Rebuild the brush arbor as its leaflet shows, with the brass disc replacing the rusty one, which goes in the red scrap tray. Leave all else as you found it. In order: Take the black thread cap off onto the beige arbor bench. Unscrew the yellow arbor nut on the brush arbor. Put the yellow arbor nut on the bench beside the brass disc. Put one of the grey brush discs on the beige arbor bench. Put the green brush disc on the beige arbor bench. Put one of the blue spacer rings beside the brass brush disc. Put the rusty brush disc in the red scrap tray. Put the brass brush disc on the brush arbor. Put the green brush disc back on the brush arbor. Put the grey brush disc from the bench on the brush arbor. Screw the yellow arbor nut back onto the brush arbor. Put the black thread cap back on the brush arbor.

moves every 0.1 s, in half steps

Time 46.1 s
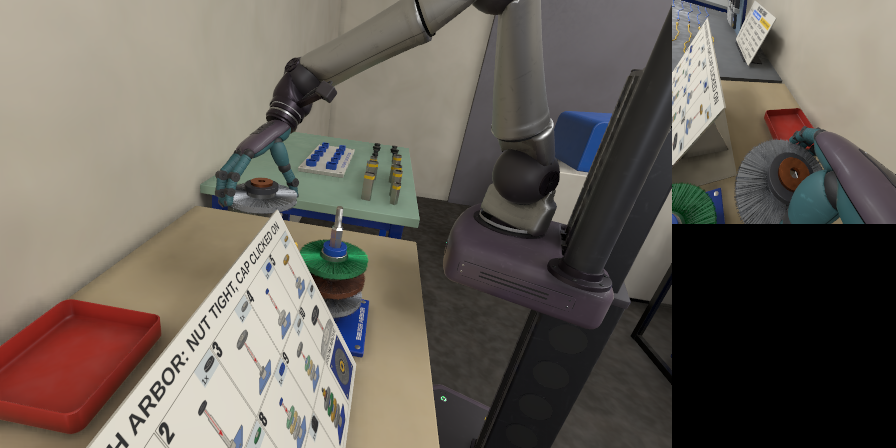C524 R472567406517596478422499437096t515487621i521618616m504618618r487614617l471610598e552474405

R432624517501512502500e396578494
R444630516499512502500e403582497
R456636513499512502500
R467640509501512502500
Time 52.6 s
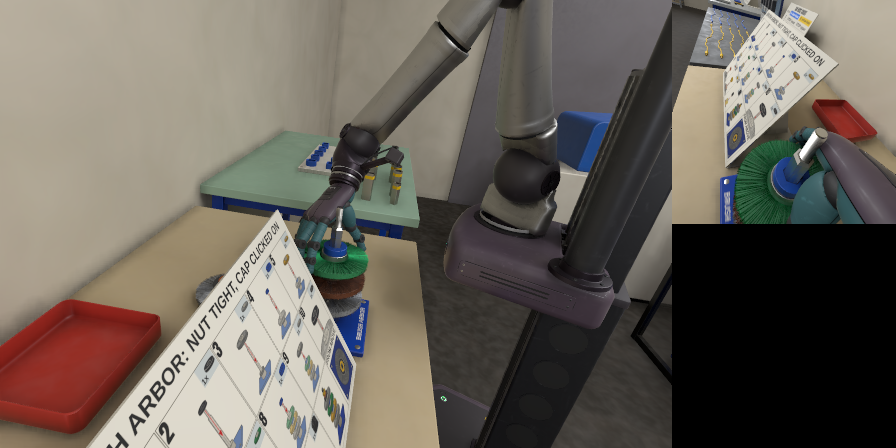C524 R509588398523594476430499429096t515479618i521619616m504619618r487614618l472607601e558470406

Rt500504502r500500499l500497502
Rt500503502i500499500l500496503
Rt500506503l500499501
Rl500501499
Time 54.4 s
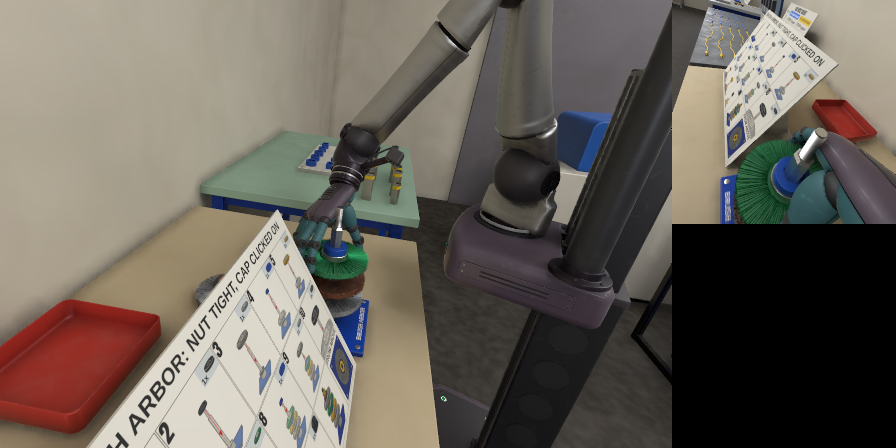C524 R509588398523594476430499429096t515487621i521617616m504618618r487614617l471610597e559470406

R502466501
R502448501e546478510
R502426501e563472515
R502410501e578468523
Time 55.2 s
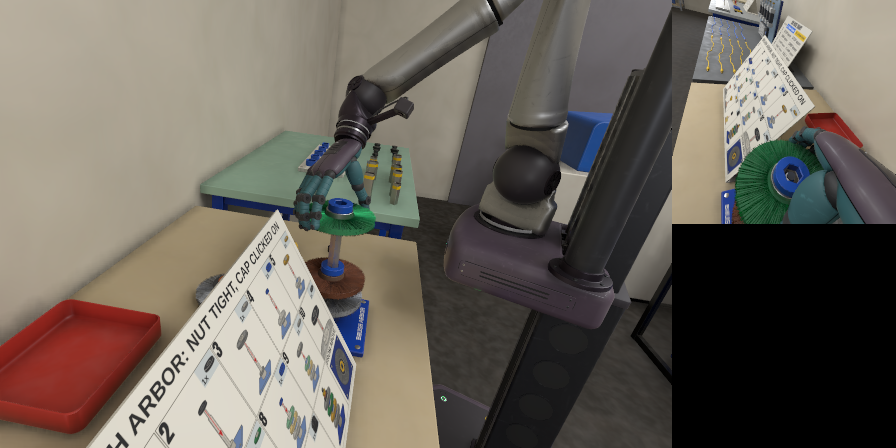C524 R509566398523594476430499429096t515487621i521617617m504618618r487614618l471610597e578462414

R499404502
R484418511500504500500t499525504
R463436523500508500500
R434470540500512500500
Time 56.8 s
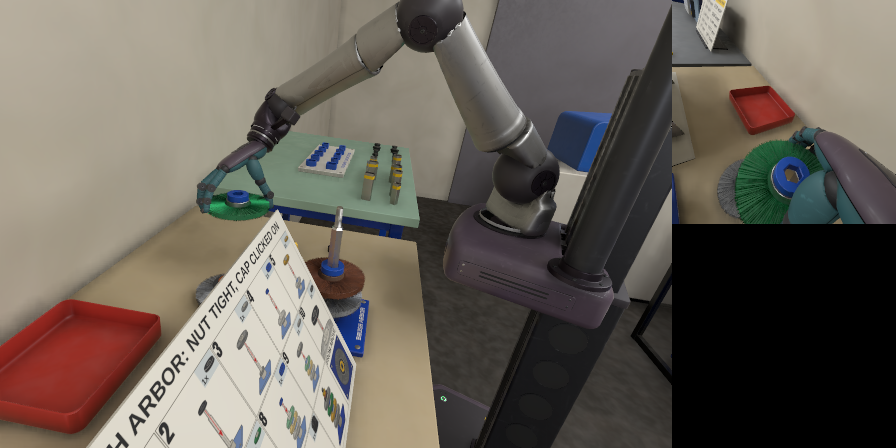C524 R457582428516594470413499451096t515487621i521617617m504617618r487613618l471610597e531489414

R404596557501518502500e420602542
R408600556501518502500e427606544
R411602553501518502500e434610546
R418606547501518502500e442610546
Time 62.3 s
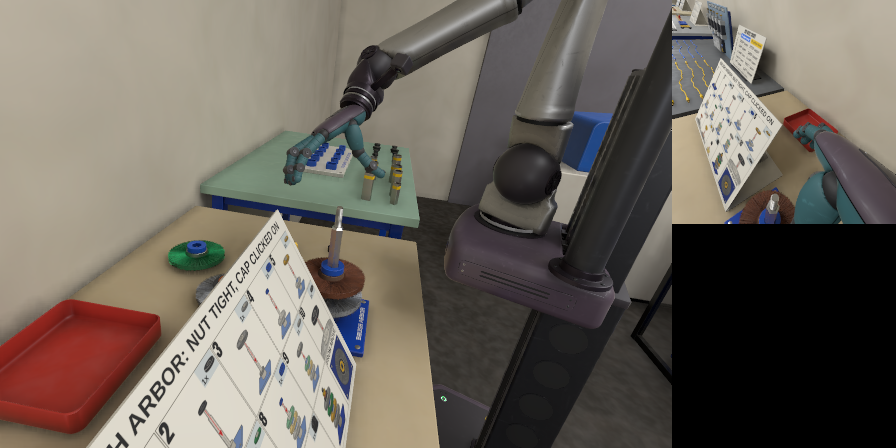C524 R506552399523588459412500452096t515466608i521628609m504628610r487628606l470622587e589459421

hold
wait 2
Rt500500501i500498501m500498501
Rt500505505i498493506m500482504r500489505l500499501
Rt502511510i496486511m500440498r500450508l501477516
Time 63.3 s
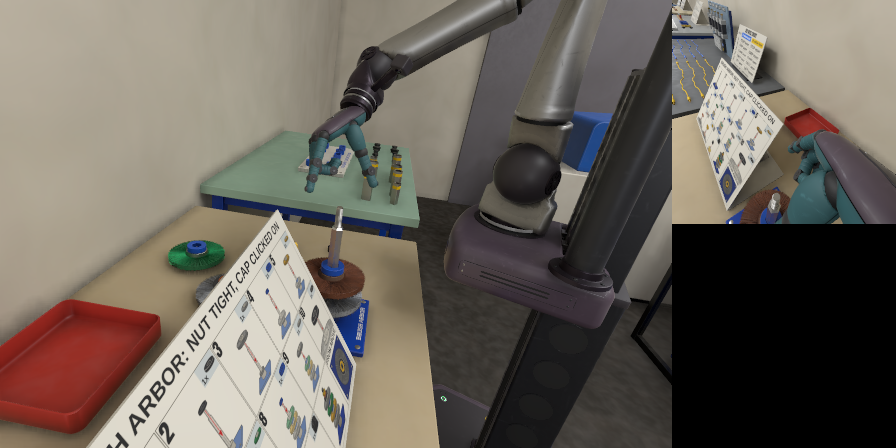C524 R507552399523588459412500452075t515487623i515607623m506545580r489541572l478539570e589459421

Rm500498494r501498491
Rt500503501i500498501m500499496r501500496l501500495
R502512501t500517502i500488502
R502530501i500488502m500499498r500500498
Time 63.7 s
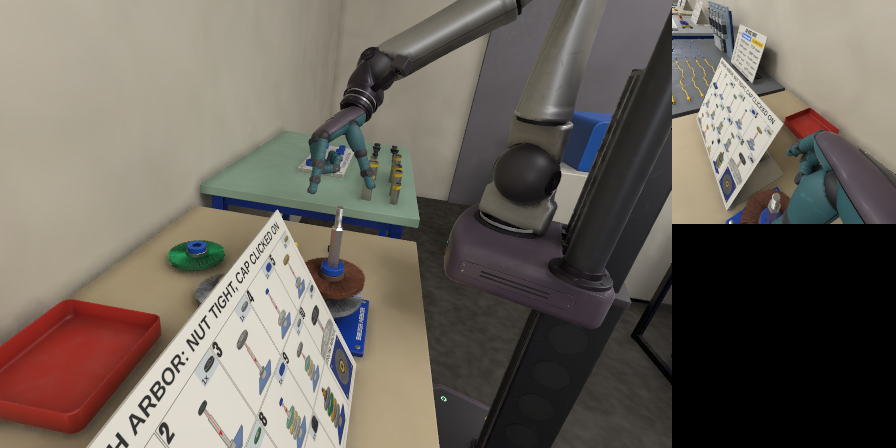C524 R507553399523588459413500451060t515497625i515598626m506544575r490540567l479539560e589459421

R502556501i500488500l500500499
R501578502t500508499i500496498e431514455
R501590502t500509500e417520449
R501596504t500505499i500492499e410528449
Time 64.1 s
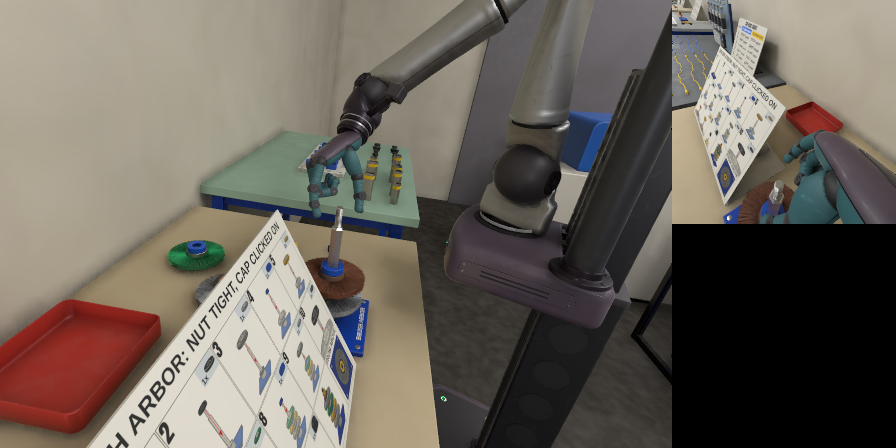C524 R506565399523588459413501451042t515509625i515590625m506543574r490540566l479539560e580461415

R502596501t500505500i500494500e410532455
R502594501i500494500e410536461
R502590501i500497500e410540468
R502590501t501511499i501488499m500500498r500500498l500500498e411544472
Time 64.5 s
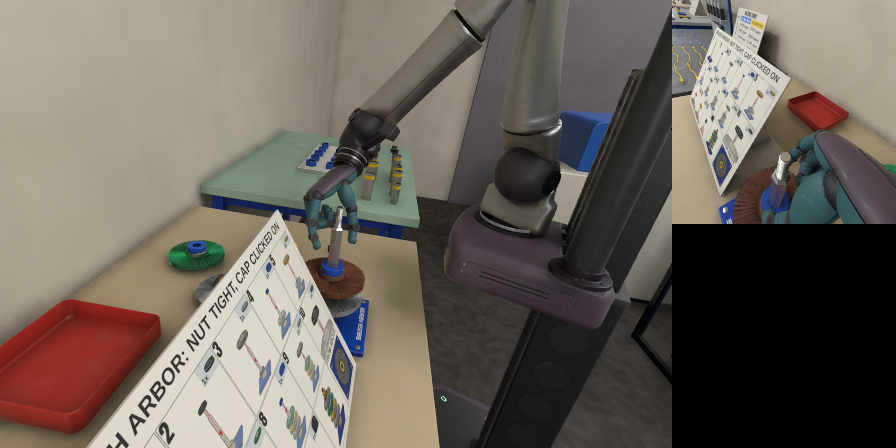C524 R506580399523588459413500451035t515513624i515582625m506543574r490540566l479539559e565466408

R502580501t500505500i500493500m500500499r500500499l501500500e418544476
R503568503t501515498i501484498m500500497r500500498l500501498e432540482
R504546501t499494500i499506500m500500501r500500501l500500501
Rl500500501
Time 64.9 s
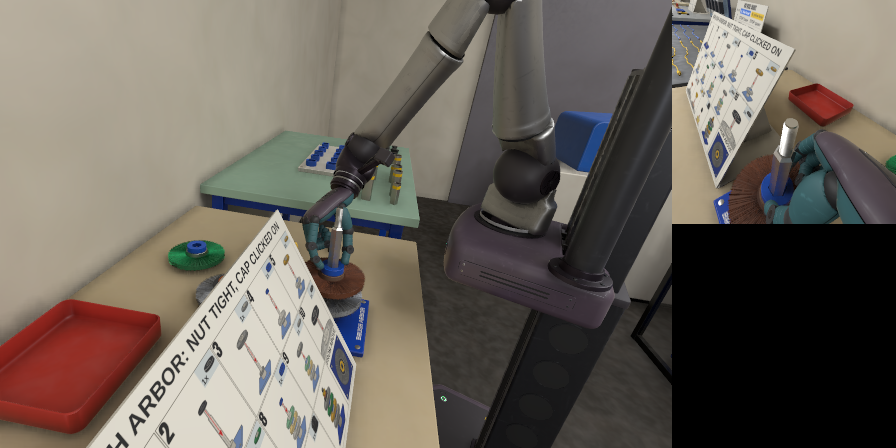C524 R506590399523588459413500451026t516519624i515575625m506543573r490540565l478539558e554472405

R504514501t498490501i499511501
Rt499496501i500504501m500500501
Rt500499500
Ri500499500
Rt500507500i500495500
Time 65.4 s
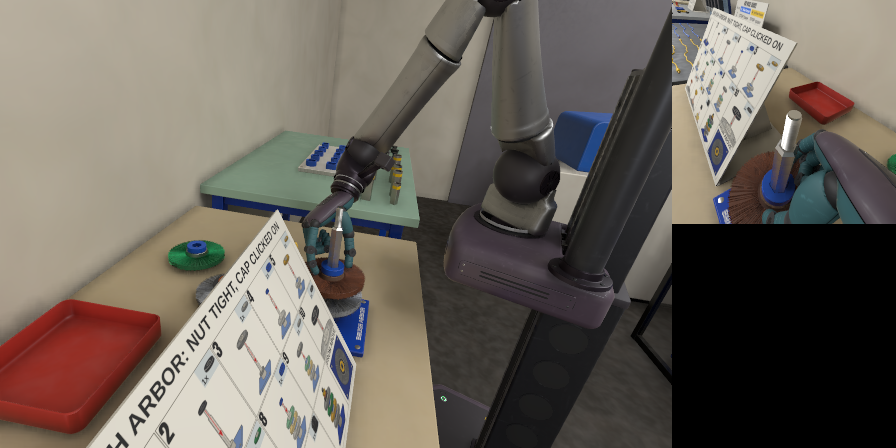C524 R506591399523588459413500452035t515513624i515581626m506543574r490540566l479539559e552473405

Rt500505500
Rt500505500i500495500
Rt500504500i500494500
Ri500494500
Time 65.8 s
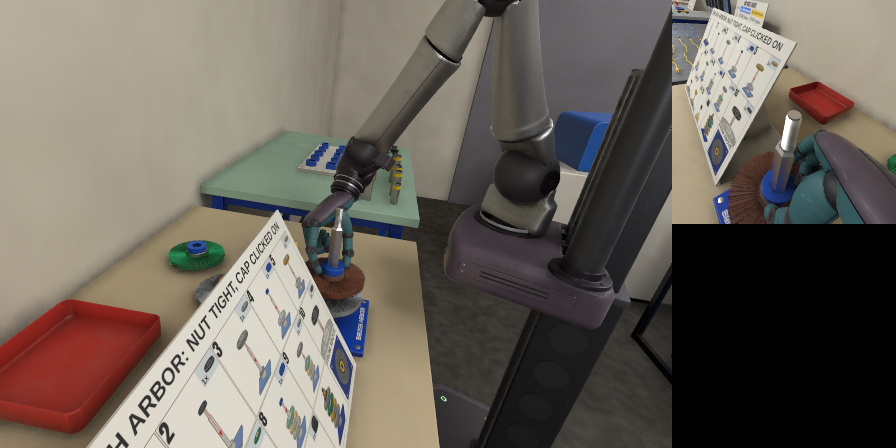C524 R506591399523588459413500452025t515519625i515575626m506543574r490540566l479539559e552473405

Rt500504500i500494500
Rt500501500i500497500
Rt500505499i500494499m500500499r500500499l500500499
Rt500510498i501489498m500500497r500500497l501500497
Rt501511498i502488497
Rt501513498i502486497m500500497r500500497
Rm500500497r500500497l501501498
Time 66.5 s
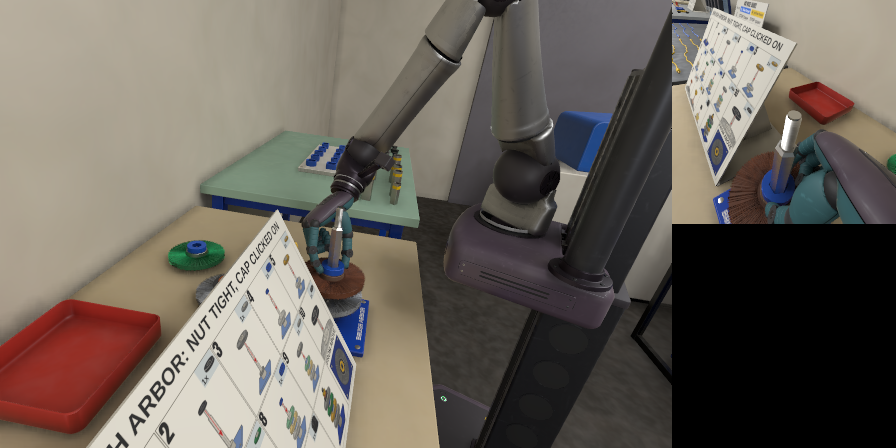C524 R506591399523588459413500452023t515520624i516572625m506543571r490540563l479539557e552473405

Rm500500497l501500498
Rm500500497r500500497l500500498
Rm500500497r500500497l500500498
hold
Rm500500497r500501497l500501498
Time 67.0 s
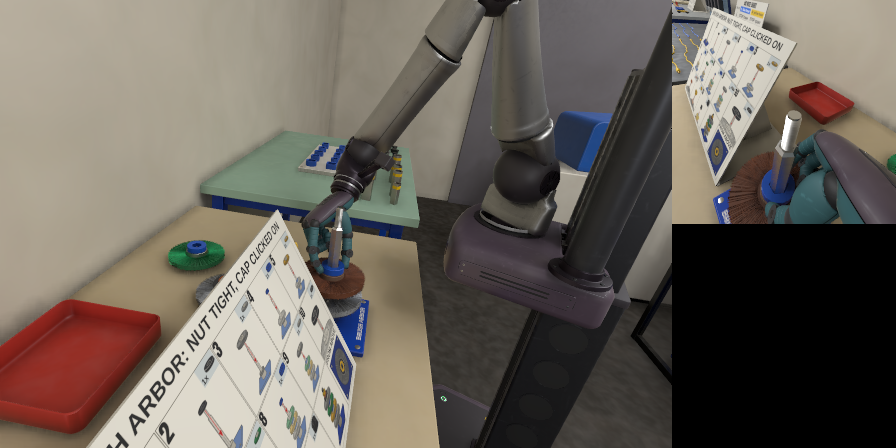C524 R506591399523588459413500452022t515520624i515572625m506543566r490540559l479540553e552473405

R502496501
R502490501
R502482501m500501498r500501499l500501499
R502474501
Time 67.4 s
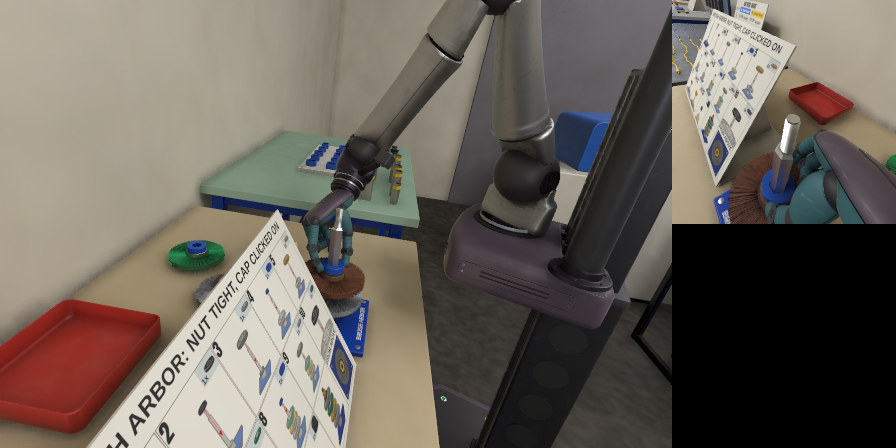C524 R506590399523588459412501452023t515521624i515572625m506544564r490541557l478541552e553473405

R502458499
R502436499r499501499l500501499
R502418499
R502406501
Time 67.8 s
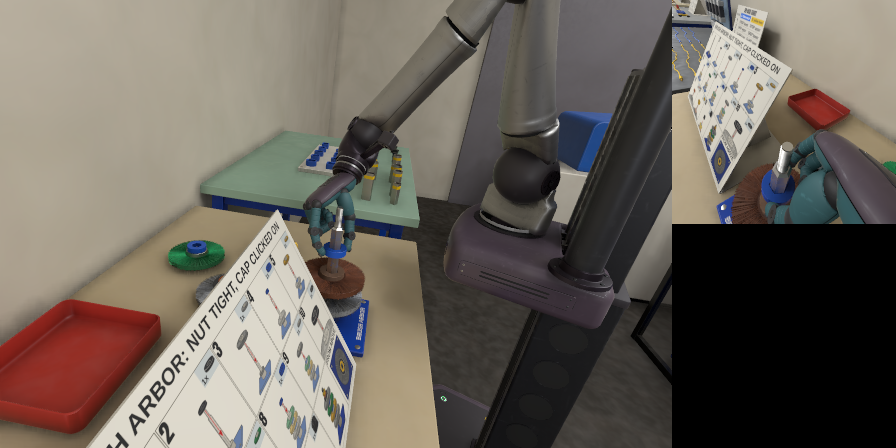C524 R506580399523588459412500452023t515520625i515572625m506544563r490542556l478542551e562468408

R502402501e592462530
R502400501
R502400501
R502400501
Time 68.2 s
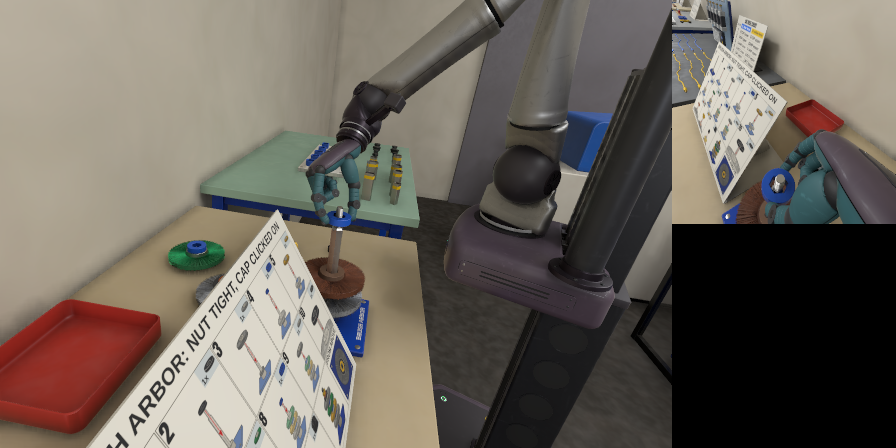C524 R506565399523588459412500452023t515520625i515572625m506544563r490542556l478542551e577462413

R498412513
R489430528500504500500
R476460553500508500500
R461492580500510500500
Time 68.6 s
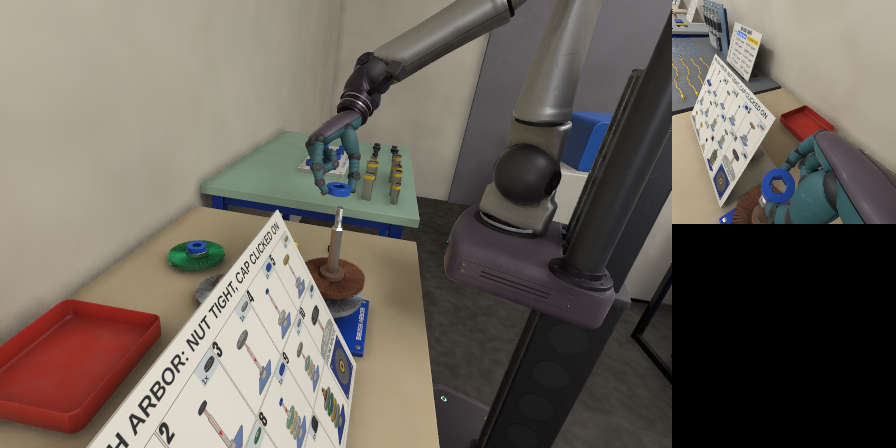C524 R504554403522588459411500454023t515520625i515572625m506544563r490542556l478542551e585460418

R450522602500512500500
R444544616500514500500e374536466
R443558620498516501500
R443566620500516500500
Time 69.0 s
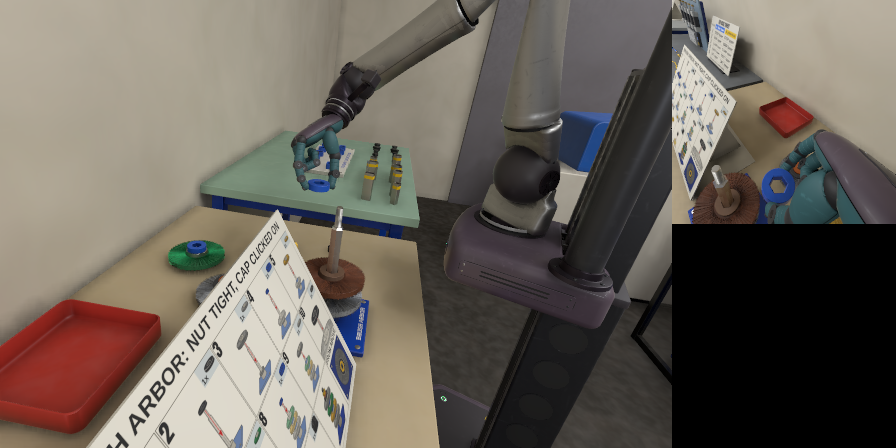C524 R495561421519588457408500461023t515520625i515572625m506544563r490542556l478542551e568464414

R444572618500516500500
R446576617500516500500
R448578615500516500500e376572540
R448580615501516502500e385578550
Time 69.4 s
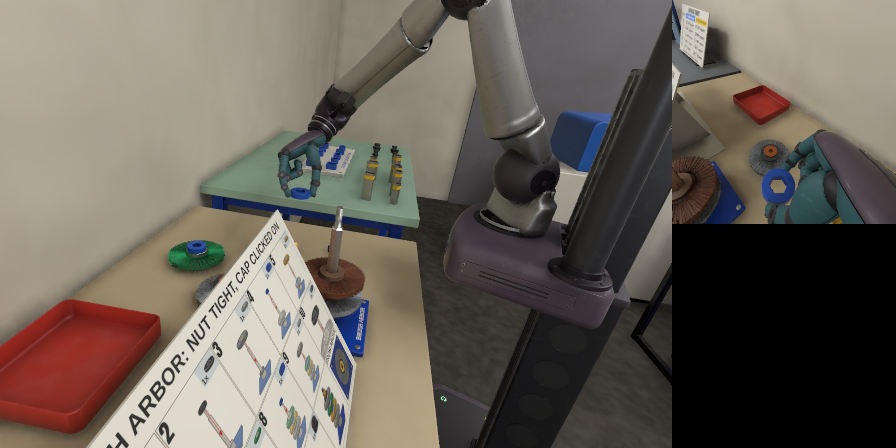C524 R486573439516588455405501469023t515520625i515572625m506544563r490542556l478542551e547474418

R449584612501516502500e395582555
R451586610501518502500e406584564
R451590606501518502500e416588570
R453594603501518502500e425590572
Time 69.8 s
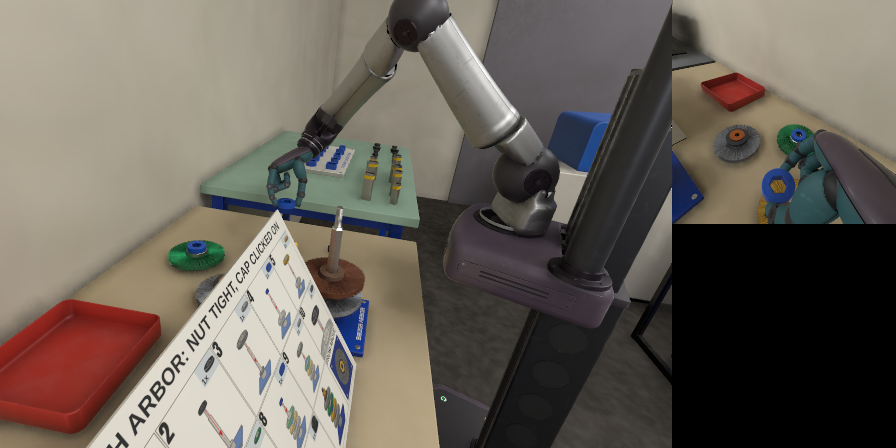C524 R477587457511588454403500477023t515520625i515572625m506544563r490542556l478542551e531487427

R456596594501516502500e435590571
R463594581500514500500e446588566
R472584562500512500500e459574553
R483570540500510500500e471558537
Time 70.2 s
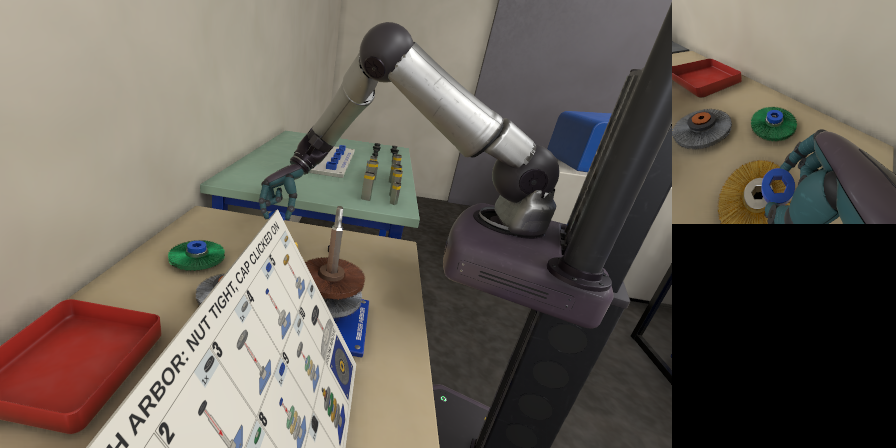C524 R471602469508588453401501484023t515520625i515572625m506544563r490542556l478542551e522501438

R492548521t502513498i501488498m500501500r500501500
hold
hold
hold
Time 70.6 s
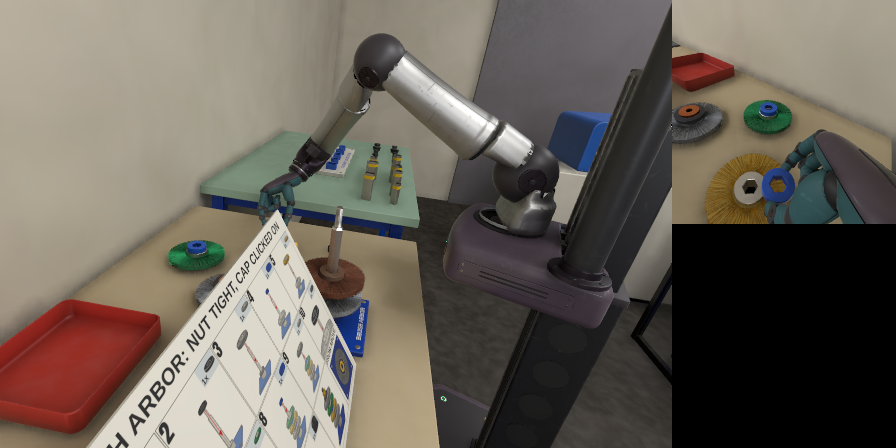C524 R470606471507588453401501486023t516521625i515573626m506545563r490543556l478542551e520506440

hold
R504502486
R506506471
R509512452
R511516443501498502500
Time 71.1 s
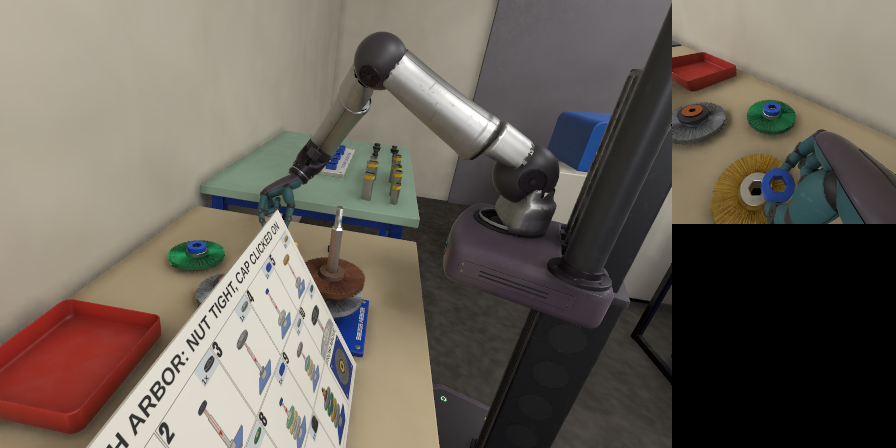C524 R471607467507588453401501487023t516521625i515573626m506545563r490543556l478542551e520505439

R509524452
R508530469
R504532486e488520495
R503526495
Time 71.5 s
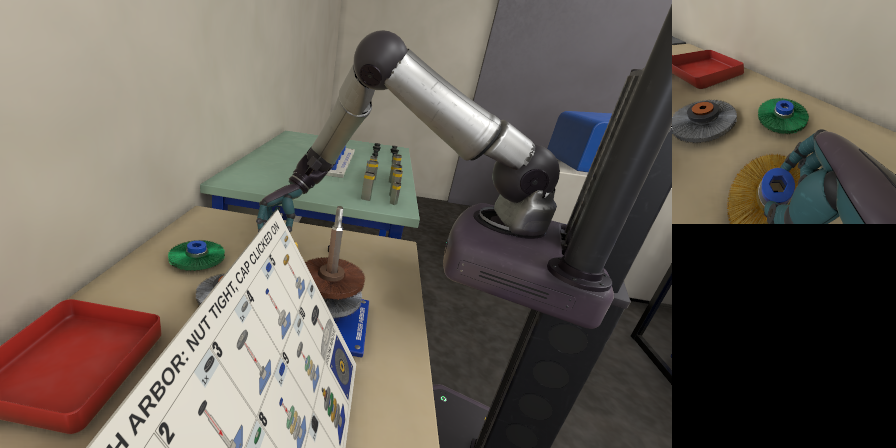C524 R471612461507588453401500486023t516521625i515573626m506545563r490543556l478542551e519505436

hold
R502506499
Rt500512497i502487497
hold
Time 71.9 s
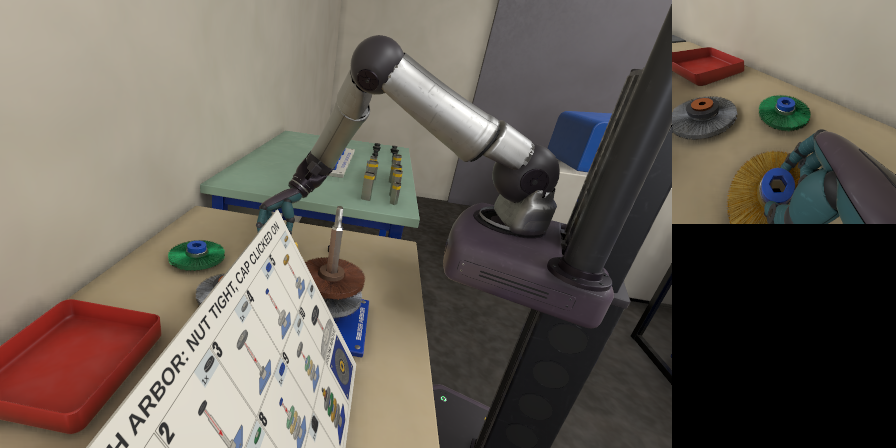C524 R471614461507588453401500486023t516521625i515572626m506545563r490543556l478542551e518507436

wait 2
Rt500506499i500494499
Rt500501500i500501500
Rt500498500i500502500
R502496501t500496500i500504500
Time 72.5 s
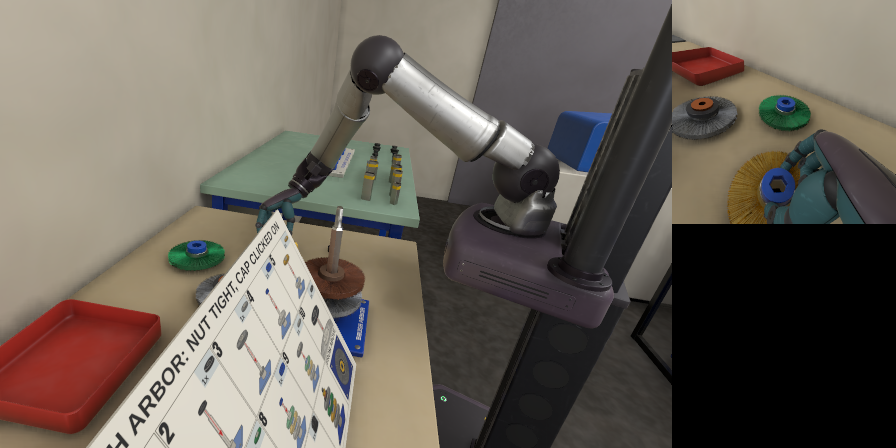C524 R471614461507588453401500486026t516519624i515574625m506545563r490543556l478542551e518507436

R502480501t500490500i500510500m500499503r500499502l500499501
R504460499t500480500i500522500m500499506r500497503l501497503
R508432491500496500500t500483500i500518500r500498506l501498506
R515412479502490499500i500510500m500500506r500499504l501499503e530444468
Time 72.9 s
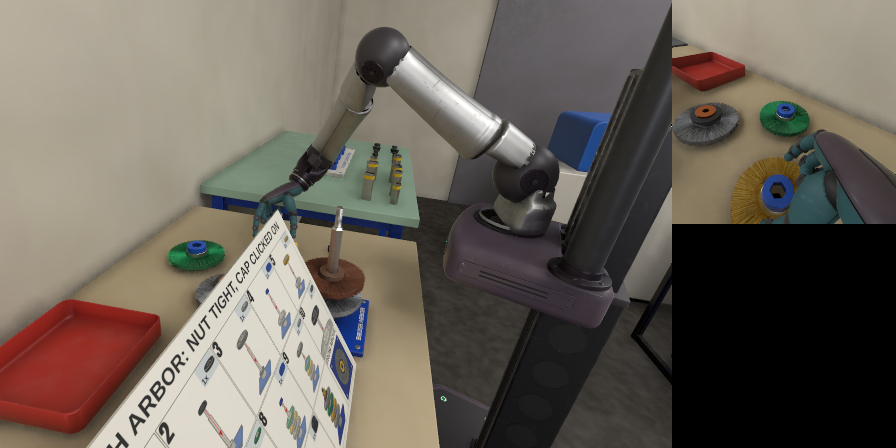C524 R472608460507588454401500485054t515501624i515594626m506544568r490540561l478540555e520503435

R526398459502482501500m500500505r500500503l500500502e542430457
R535392442502476501500m500499505r500500502l500500502e551422446
R545394427503474503500r500500502e563418444
R551396419502472501500r500500502e571418442
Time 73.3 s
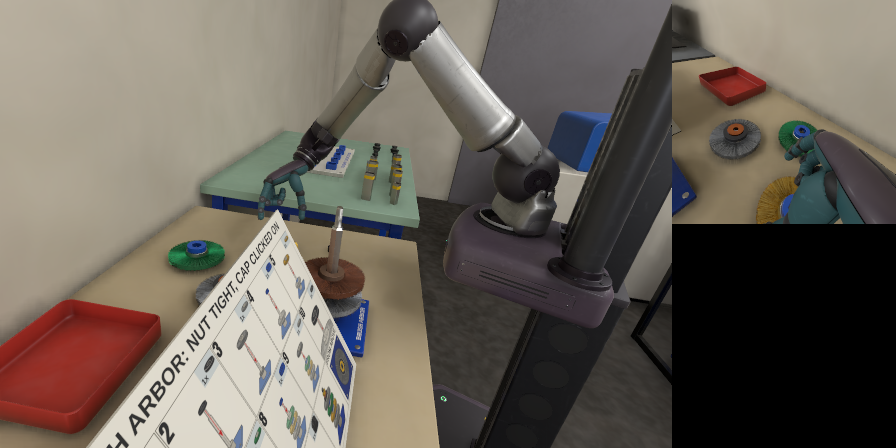C524 R477591451511589456404499473055t515499624i515595626m506543574r490540563l478540557e528491427

R554400414502472501500r500500502l500500502e580420444
R555404409502472501500r500500502e586424446
R556408407502472501500r500500502e592426451
R558410404502472501500l501500501e600430457
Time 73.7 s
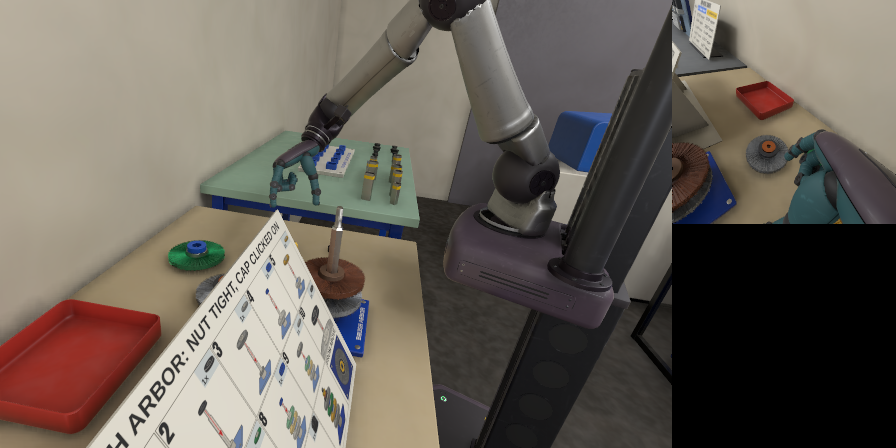C524 R485576437517590460409499459055t515499624i515595626m506543574r490540566l478540559e541478418

R560412404502472501500e607434465
R560414404502472501500e613438474
R561416401503472503500e618444485
R563420401502472501500
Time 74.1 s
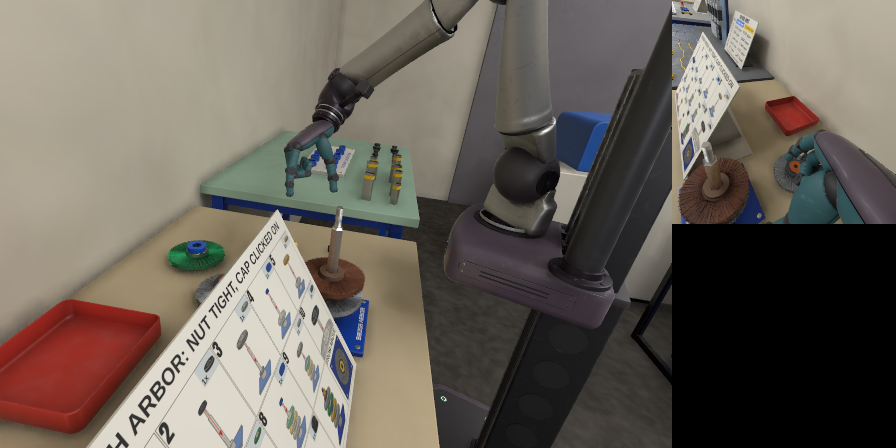C524 R495563421521591465416499446055t515499624i515595626m506543574r490540566l479539559e559468413

R564424398502472501500
R562430399502472501500
R560444404502474501500
R553460416501478502500
